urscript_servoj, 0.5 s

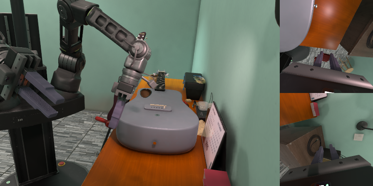R joints -3 15 11 107 -146 0 -162, 683 -59 1072, 81 39 -43, 28 39 88, 26. L joints -44 43 -68 94 -131 -72 13, 553 160 908, 8 -43 -90, 73 -59 34, 26. Torso joints 476. Camera 1132 -164 1265, -75 56 -34, 58 81 4
servoj([-0.0501, 0.2700, 0.1895, 1.8683, -2.5425, -0.0054, -2.8360]) # right
rq_move(195) # right
servoj([-0.7657, 0.7575, -1.1929, 1.6407, -2.2794, -1.2495, 0.2186]) # left
rq_move(195) # left
set_torso([0.476])

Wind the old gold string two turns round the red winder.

servoj([-0.0494, 0.2717, 0.2042, 1.8774, -2.5435, 0.0004, -2.8368]) # right
servoj([-0.5961, 0.6033, -1.0343, 1.5687, -2.3252, -1.2997, 0.8283]) # left
rq_move(254) # left
